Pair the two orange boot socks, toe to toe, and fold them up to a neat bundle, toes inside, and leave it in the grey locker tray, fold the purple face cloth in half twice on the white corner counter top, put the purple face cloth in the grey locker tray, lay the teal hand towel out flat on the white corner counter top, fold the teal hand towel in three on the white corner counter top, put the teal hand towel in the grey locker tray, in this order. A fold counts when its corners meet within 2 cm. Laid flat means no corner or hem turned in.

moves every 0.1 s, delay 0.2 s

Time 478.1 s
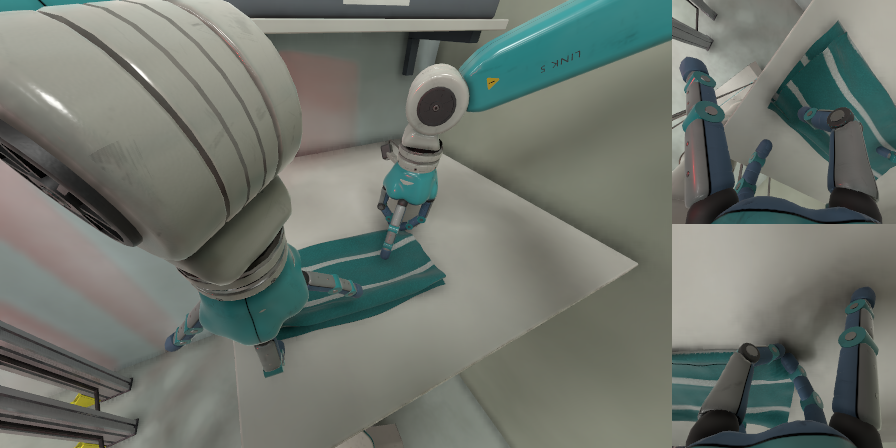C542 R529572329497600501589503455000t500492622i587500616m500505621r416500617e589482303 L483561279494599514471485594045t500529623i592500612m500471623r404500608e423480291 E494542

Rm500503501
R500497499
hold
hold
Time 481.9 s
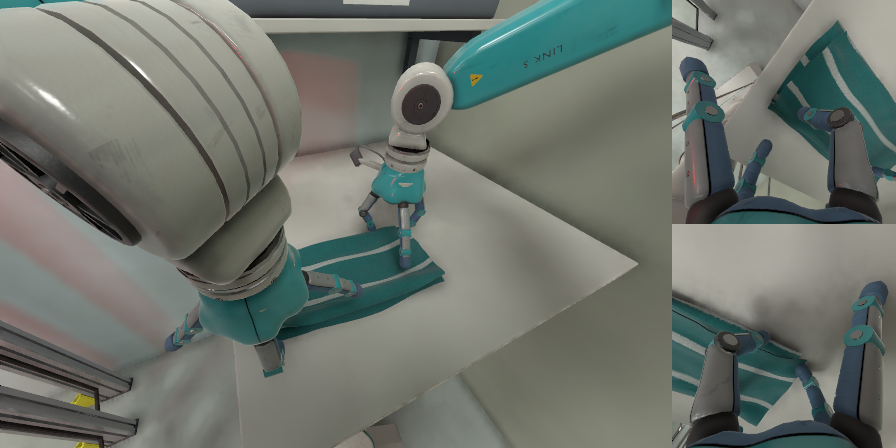C542 R524571328497600500600503508045t500470623i592500612m500528623r404500608e585481305 L483561279494599514471485594045t500529623i592500612m500471623r404500608e423480292 E494542

R500501500m500503501
hold
Rm500504501
R501499499
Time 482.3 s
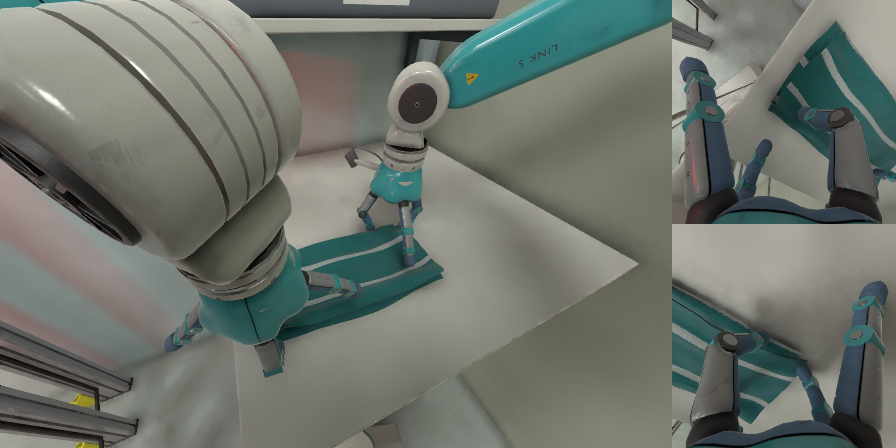C542 R524571328497600499598503517045t500470623i592500612m500529623r404500608e584481305 L483561279494599514471485594045t500529623i592500612m500471623r404500608e423480292 E494542

R501490499
R501480498500501500500
R502477493501510501500m500500501
R505483487501521502500m500498499
R508490483501529503500
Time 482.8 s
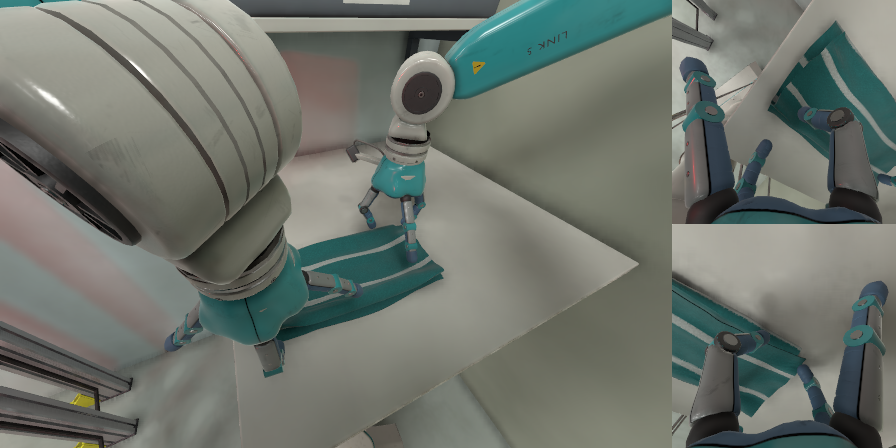C542 R524567328497600499599503517049t500470623i592500612m500532624r404500608e585479305 L483561279494599514471485594045t500529623i592500612m500471623r404500608e423480291 E494542

R509495480501534503500m500498499
R509497477501536503500
R509497477501537503500e516499495
R510498477501537503500
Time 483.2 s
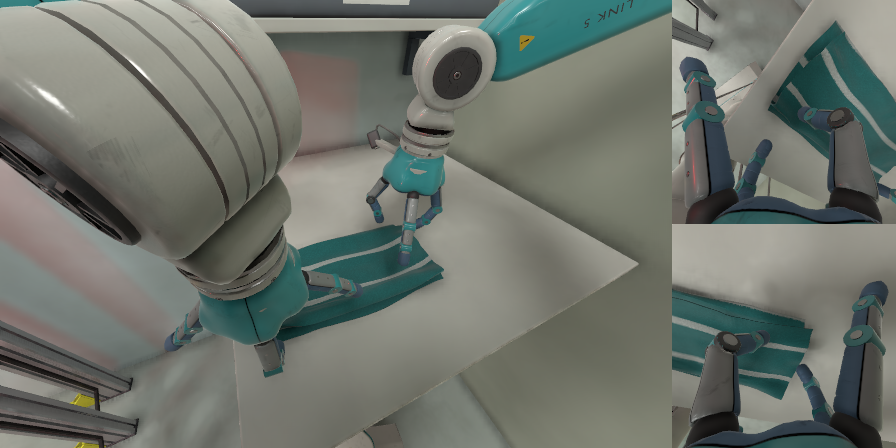C542 R527563321494600503597507478047t500470623i592500612m500530623r404500608e593476303 L483561279494599514471485594045t500529623i592500612m500471623r404500608e423480291 E494542

R510498478501537503500
R509498477501537503500
R509497477501537503500
R509497477501537503500
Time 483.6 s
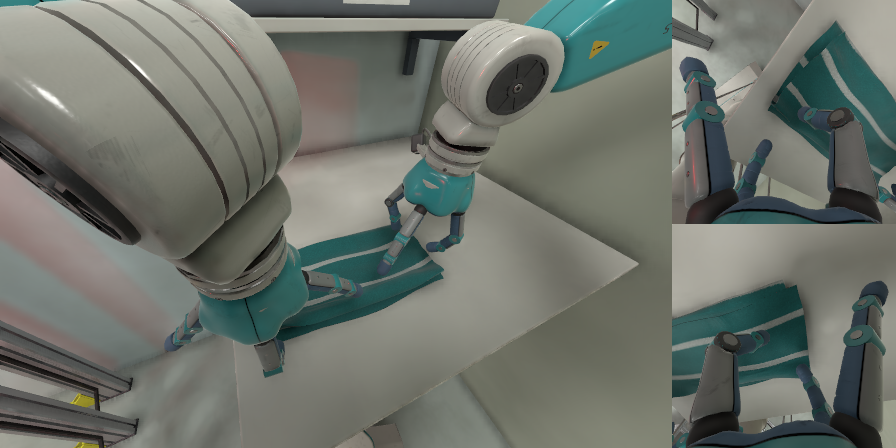C542 R531562312492599508571511431047t500470623i592500612m500530623r404500608e600477301 L483561279494599514471485594045t500529623i592500612m500471623r404500608e423480292 E494542

R509498479501534503500
R506499487501521501500e506507496
R502499495500508500500
hold
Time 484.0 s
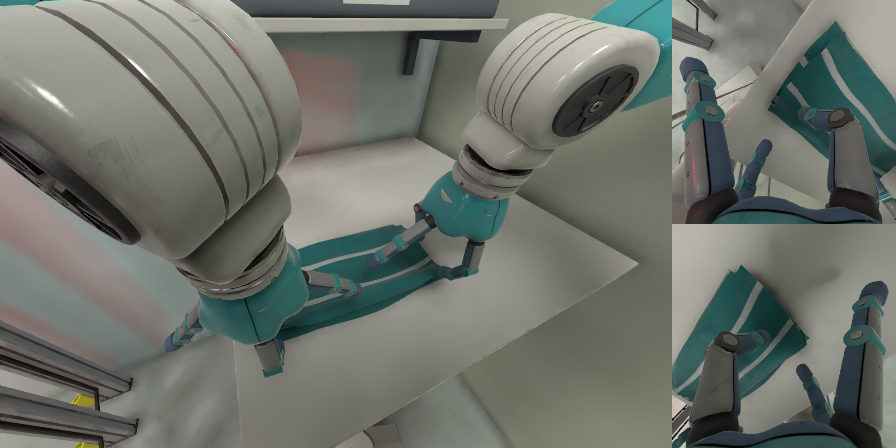C542 R535561302493599513526514404047t500470623i592500612m500530623r404500608e606482297 L483561279494599514471485594045t500529623i592500612m500471623r404500608e423480292 E494542

R500499500500500500500
R500500499 L500500500
R500506499 L499508501500497499500
R499514499 L498516503500495499500
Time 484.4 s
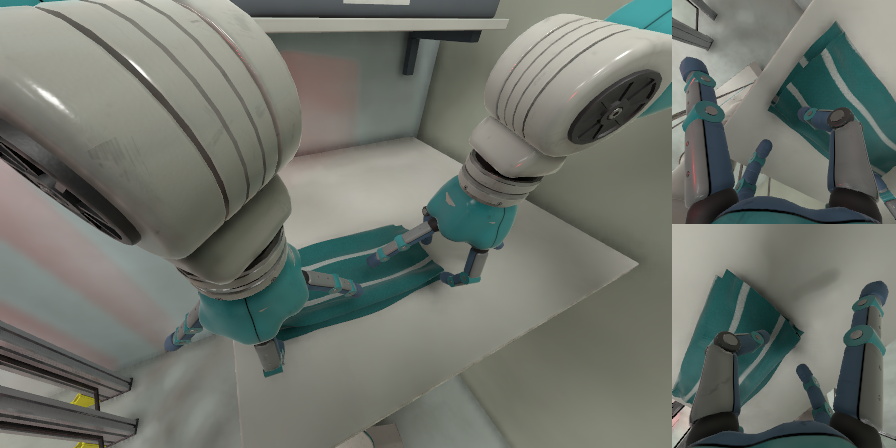C542 R535562301494599513519514403047t500470623i592500612m500530623r404500608e606482297 L483561279494599514471485594045t500529623i592500612m500471623r404500608e423480291 E494542

R499516499499500500500 L498518503499495499500
R500514499 L499515502e500509498
R501513498 L499514501500499500500e502506499
R500511498 L499512500e502508498
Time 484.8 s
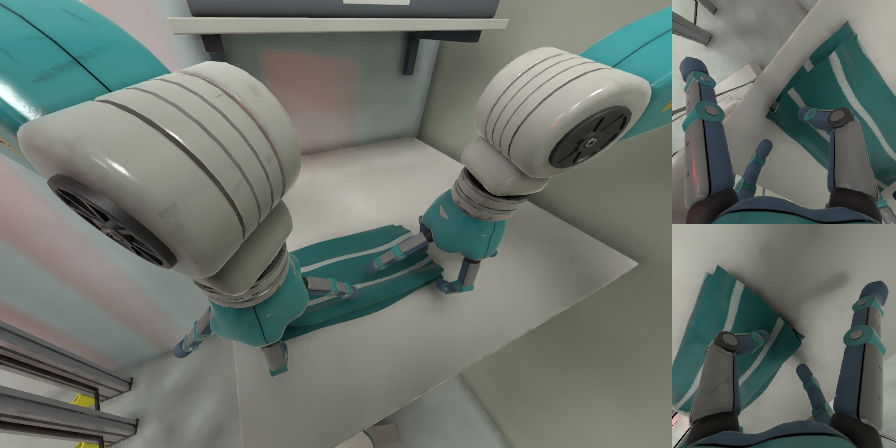C542 R535567301494599513519514403047t500470623i592500612m500530623r404500608e605486297 L483566280494599513465486593045t500529623i592500612m500471623r404500608e422484290 E494542

R500506499 L500507499e501505499
R500503500 Le500504499
hold
Rm500502502 Lm500498502
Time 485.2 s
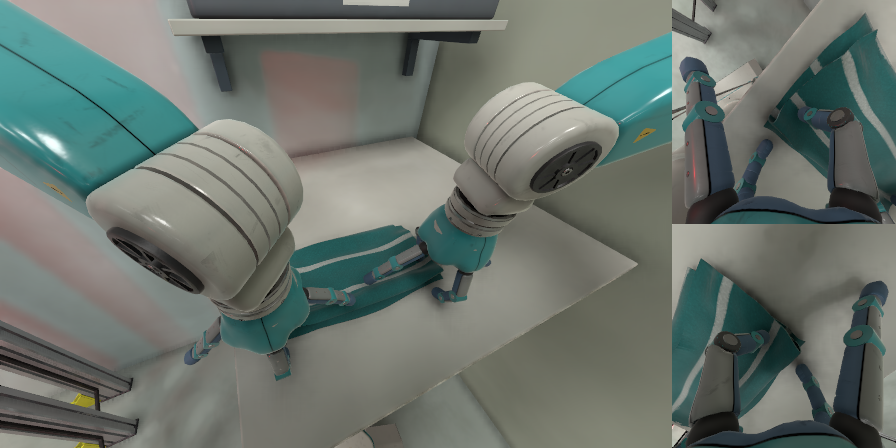C542 R535571301494599513519513403045t500470623i592500612m500528622r404500608e605489296 L482571280494599513465486592043t500529623i592500612m500473622r404500608e423487290 E494542

Rt500504500m500499502 Lt500497501m500501502
R500501502t500505500m500498502 L499501502t500496500m500502501
R499501504501500500500t500505500 L499502504t500495500m500503501
R499502505t500505500m500497501 L498502505t500495500m500503501
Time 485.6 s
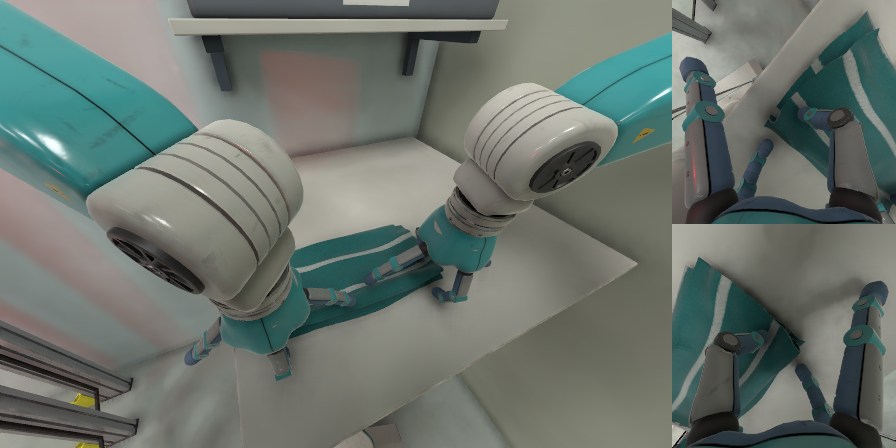C542 R535571301494599512519513403043t500471623i592500612m500528622r404500608e605489296 L482571280494599513465486593041t500528623i592500612m500474622r404500608e422487290 E494542

R499502505t500505500m500497501 L498501504t500495500m500502501
R499501504t500505500m500497501 L498501504t500495500m500502501
R499501504t500505500m500498501 L498501504t500495500m500502502
R499501504t500505500m500498501 L497501504t500495500
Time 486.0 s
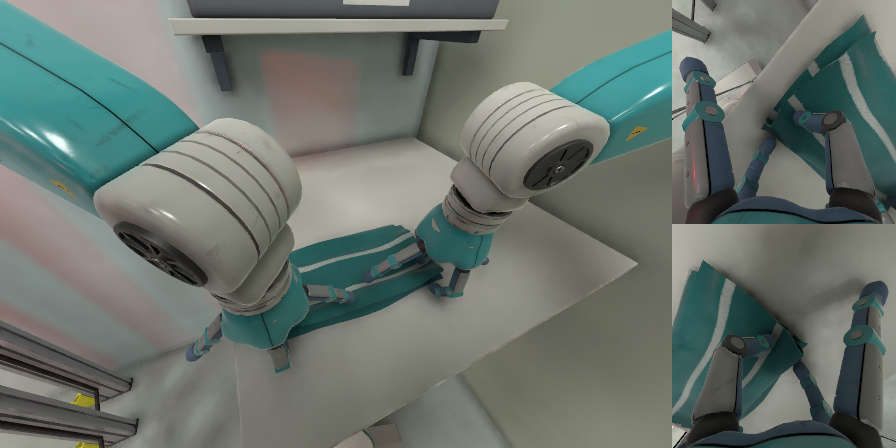C542 R535571302495599512519513403032t500478623i592500612m500523622r404500608e604489297 L482572281495599512465486593030t500522623i592500612m500478622r404500608e422487290 E494542

R498501504t500505500m500498501 L497500504t500495500m500502502
R498501503t500505500m500498501 L498501505t500495500m500502501
R499500503t500505500m500498501 L498501505t500495500m500503501
R499500503t500505500 L498501504t500495500m500503501
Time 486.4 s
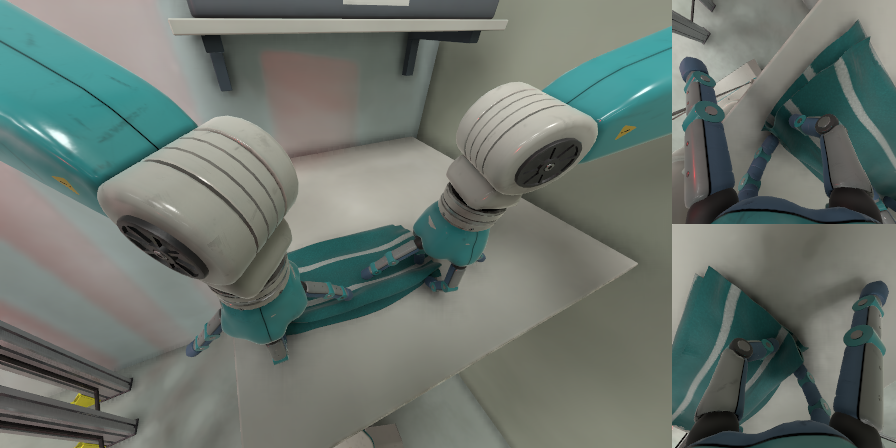C542 R534571303495599513519513403022t500484623i592500612m500519622r404500608e603489297 L482572283495599513465486593020t500516623i592500612m500482622r404500608e421487290 E494542

R499501504t500505500m500498501 L498500504t500495500m500502501
R499501503t500505500m500498501 L498500503t500495500m500502501
R499501503t500504500m500498501 L498500503t500496500m500503501
R499501503t500504500m500497501 L498501503t500496500m500503501
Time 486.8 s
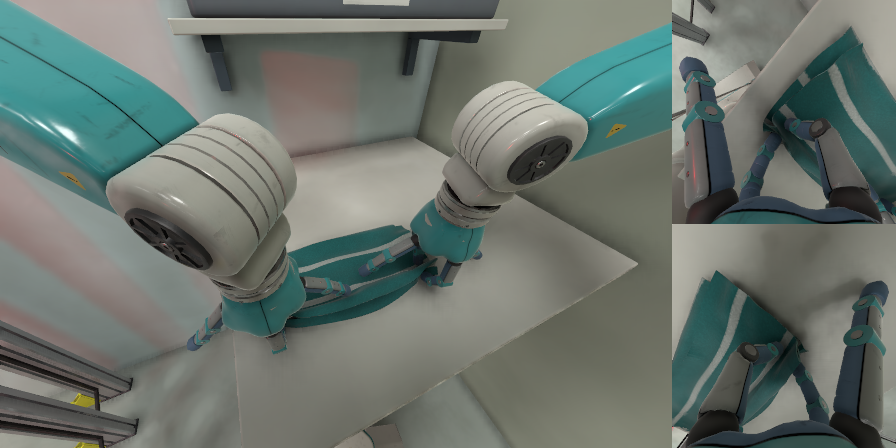C542 R534571305494599513519514403012t500491623i592500612m500516622r404500608e603489297 L481572284494599513465486592009t500509623i592500612m500487622r404500608e421486290 E494542

R499501502t500504500m500497501 L498501503t500495500m500504500
R500501502t500504500m500496500 Lt500495500m500505500
Rt500505500m500495500 Lt500494500m500501500
R500502501t500505497m500492497 Lt500489493i503500497m500516491r501500501
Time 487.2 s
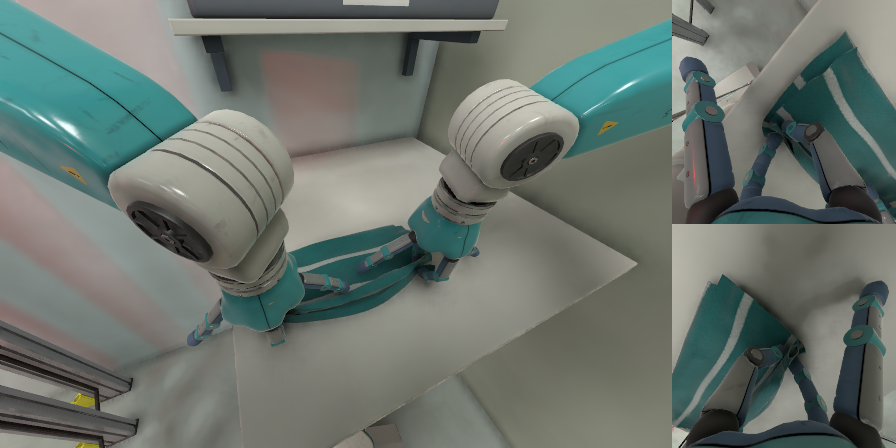C542 R533571306494599513519514403006t500495623i592500612m500514623r404500608e602489298 L481572285494599513465486592004t500506624i592500612m500488623r404500608e420486290 E494542

Rt500516489i502500499m500477486r503500503 Lt500478484i501500500m500530479r502500502
Rt500525480i499500501m500465473r505500504 Lt500472476i498500502m500539466r505500504
Rt500527478i496500503m500463469r505500504 Lt500473477i496500503r505500504
Ri494500504r505500504 Li495500504r505500504
